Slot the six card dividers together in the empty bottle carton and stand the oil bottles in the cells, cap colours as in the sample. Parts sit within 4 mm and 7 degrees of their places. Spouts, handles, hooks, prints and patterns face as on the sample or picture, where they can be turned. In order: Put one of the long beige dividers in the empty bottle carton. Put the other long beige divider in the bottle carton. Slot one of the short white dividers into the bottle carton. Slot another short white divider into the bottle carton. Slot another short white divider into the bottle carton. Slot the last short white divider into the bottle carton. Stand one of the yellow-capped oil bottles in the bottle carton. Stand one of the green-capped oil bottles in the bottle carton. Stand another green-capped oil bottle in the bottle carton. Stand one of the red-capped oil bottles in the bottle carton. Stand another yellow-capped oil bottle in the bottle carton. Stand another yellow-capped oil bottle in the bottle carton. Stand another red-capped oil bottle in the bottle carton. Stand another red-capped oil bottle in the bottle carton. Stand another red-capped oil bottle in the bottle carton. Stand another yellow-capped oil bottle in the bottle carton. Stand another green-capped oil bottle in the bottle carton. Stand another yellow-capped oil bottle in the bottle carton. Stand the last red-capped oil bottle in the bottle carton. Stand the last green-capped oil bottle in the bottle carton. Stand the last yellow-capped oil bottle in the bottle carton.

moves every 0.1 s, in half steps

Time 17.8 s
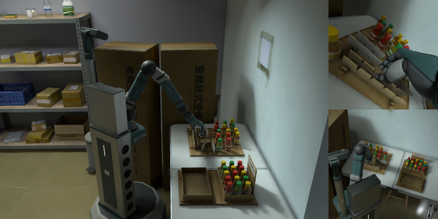C525 R552755697497600504600503500012t515533624i521561625m504560625e472631689

hold
R500502500
hold
R500500500
Rt500506500i500496500m500495500
hold
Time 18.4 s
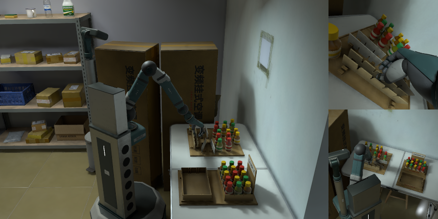C525 R552756697497600504600503500012t515533624i521561625m504560625e473631689

Ri500496500m500495500
Rt500500499i500495500m500495500
Rt500500499m500495500
Ri500495500
Rt500502500i500499500m500500499
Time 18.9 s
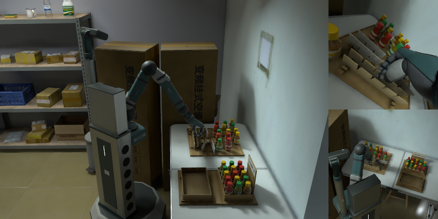C525 R552756697497600504600503500002t515536624i521554625m504552625e473631689

Rt501508498i500497498m500499498
Rt501513496i499495497m500498498
Rt502515495i499493497m500496498
hold
R502496501
R502486501
R500470500
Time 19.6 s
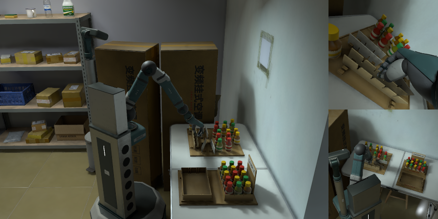C525 R552755697497600504600503500000t515539624i521552625m504552624e472631689

R499442497
R500420491500502500500
R499406478501506498500
R498404462499508497500
R496414441498512499500
